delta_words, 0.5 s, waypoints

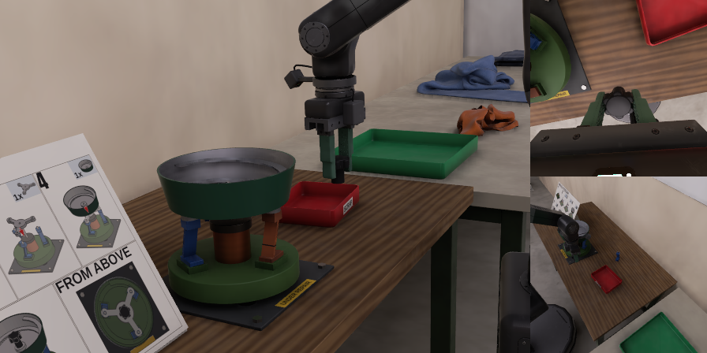R 102 322 1167, 0 100 -1, 63 0 78, 39. Base. Camera 465, -2 27 96, 100 6 0

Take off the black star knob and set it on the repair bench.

R right 9 down 99 away 7 cw 6 close 10 B500500500
